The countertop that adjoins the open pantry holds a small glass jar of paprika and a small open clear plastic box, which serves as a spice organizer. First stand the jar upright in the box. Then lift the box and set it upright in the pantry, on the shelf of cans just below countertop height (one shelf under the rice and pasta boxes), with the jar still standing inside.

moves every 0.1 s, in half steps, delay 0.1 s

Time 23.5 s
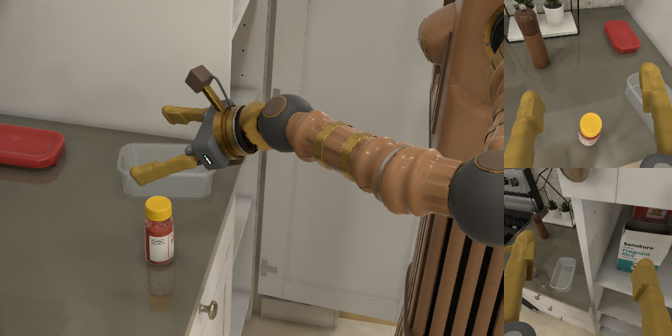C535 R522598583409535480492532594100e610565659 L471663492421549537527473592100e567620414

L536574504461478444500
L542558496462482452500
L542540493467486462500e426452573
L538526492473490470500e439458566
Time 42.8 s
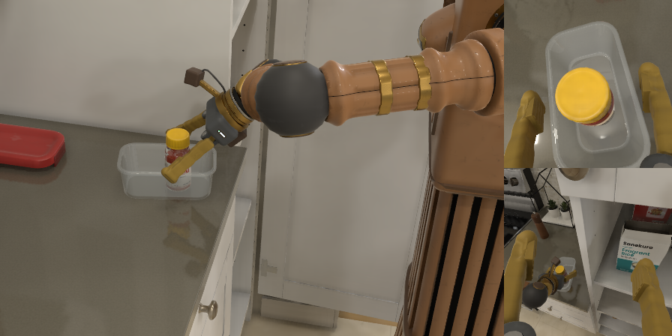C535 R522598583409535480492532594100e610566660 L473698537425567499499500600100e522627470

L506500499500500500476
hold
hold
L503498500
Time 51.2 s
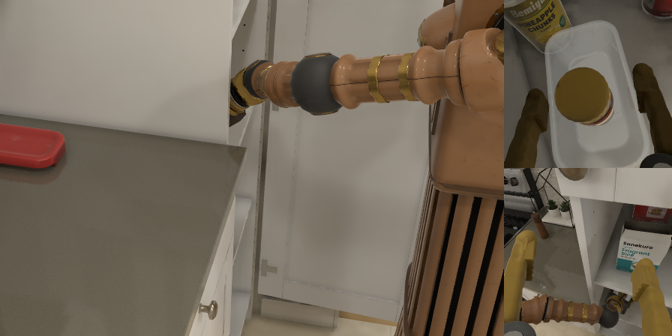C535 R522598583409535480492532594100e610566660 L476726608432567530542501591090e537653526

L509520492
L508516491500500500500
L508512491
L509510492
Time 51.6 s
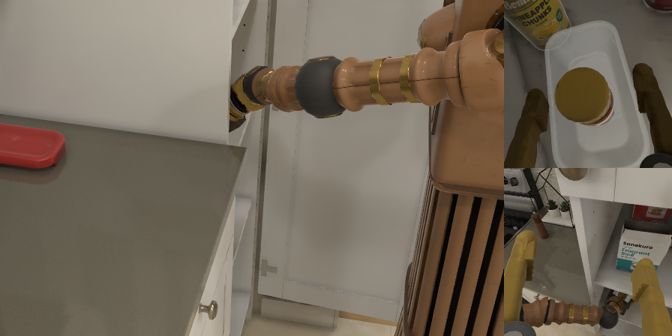C535 R522598583409535480492532594100e610566660 L476730607432567531542500591090e539656528

hold
hold
hold
hold
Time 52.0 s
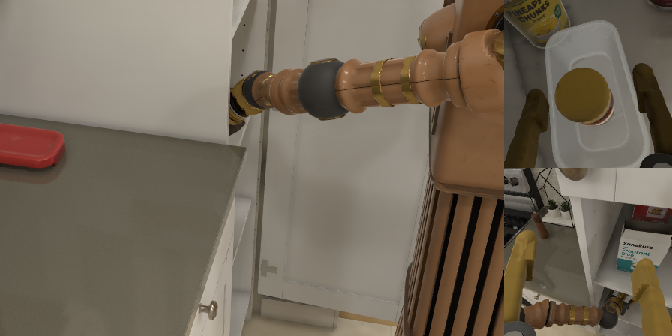C535 R522598583409535480492532594100e610566660 L476731607432567531542500591090e540657528

L509498492500500500510
hold
hold
hold
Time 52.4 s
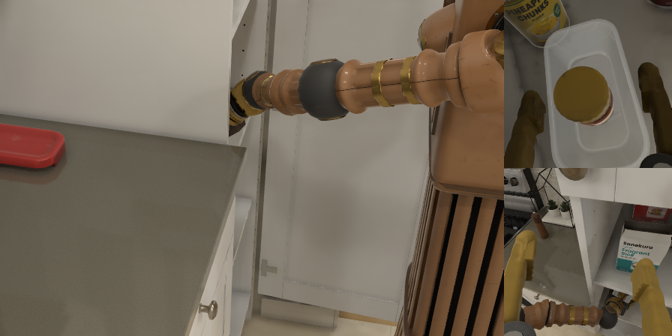C535 R522598583409535480492532594100e610566660 L476732607433567531542500591100e540657528

L513490490
L523482488
L535472483
L549466479500502500500
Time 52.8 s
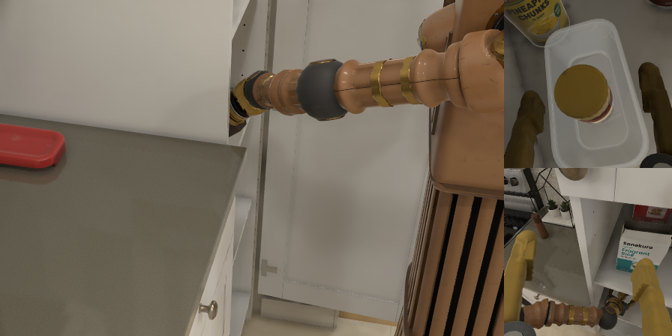C535 R522598583409535480492532594100e610566660 L477731607432567531542500591100e539656527

L566464474500506500500
L581464471500510500500
L597466469500514500500
L606466466498516499500
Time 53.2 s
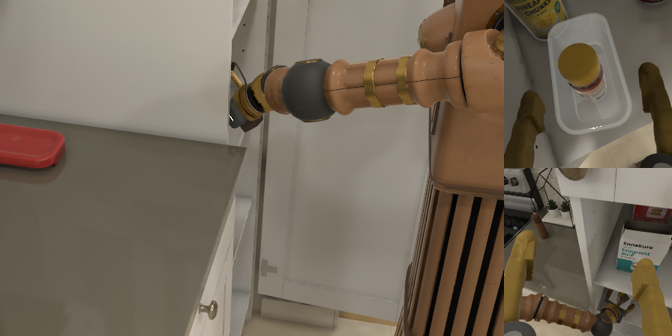C535 R522598583409535480492532594100e610566660 L486725604433567533544500590100e532652519

L606468466498518499500
L599472468498516499500
L584478474499514502500
L564484480499510502500
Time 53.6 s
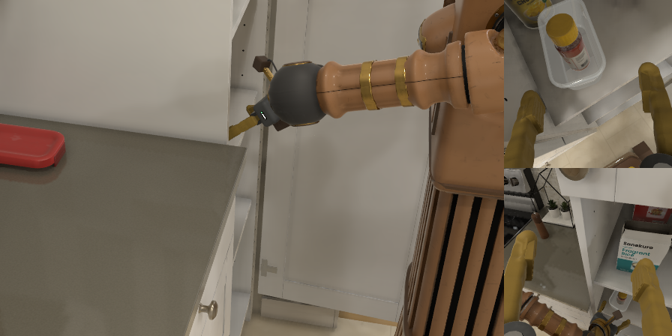C535 R522598583409535480492532594100e610566660 L505719598437567540554499584100e527648509

L544490488
hold
hold
hold
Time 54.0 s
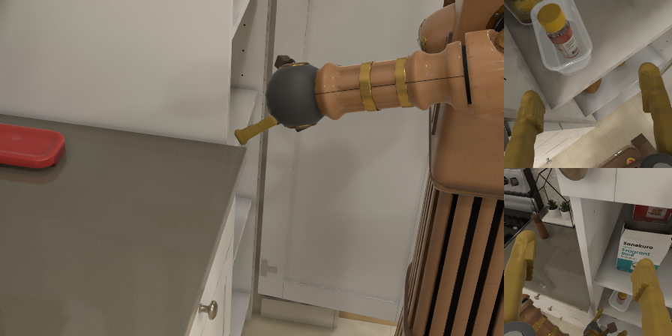C535 R522598583409535480492532594100e610566660 L511718596438566542556500583100e527648508

hold
hold
hold
hold
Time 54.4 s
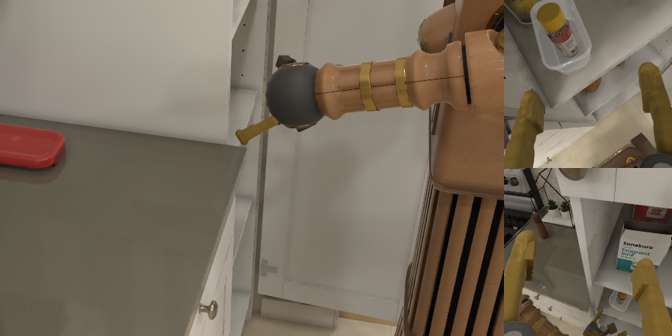C535 R522598583409535480492532594100e610566660 L512718596438567542556500583100e527648508

hold
L504498498
hold
hold
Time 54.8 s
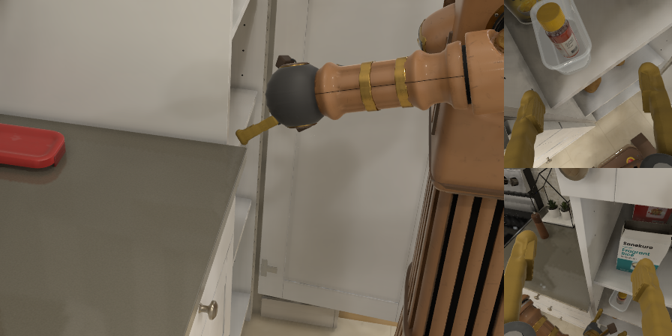C535 R522598583409535480492532594100e610566660 L512718596438567542556500583100e527648508

hold
hold
hold
hold
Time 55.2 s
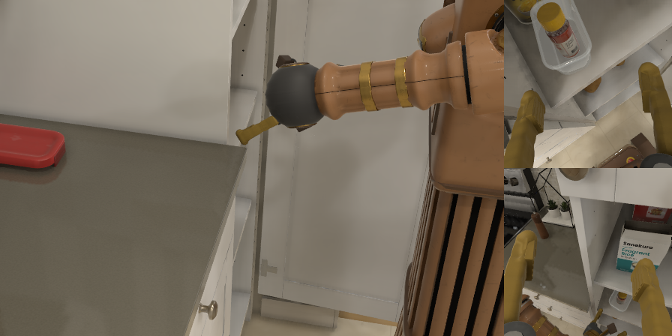C535 R522598583409535480492532594100e610566660 L512718596438567542556500583100e527648508

hold
hold
hold
hold
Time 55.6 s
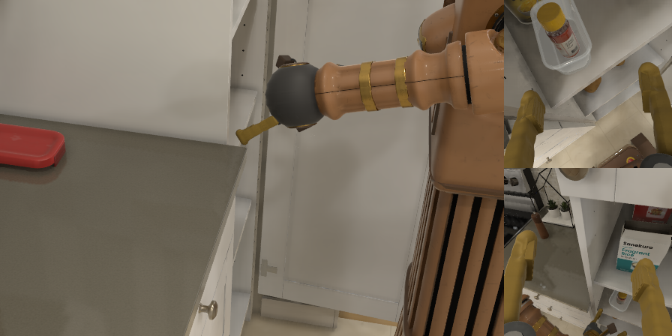C535 R522598583409535480492532594100e610566660 L512717596438567542556500583100e527648508

done
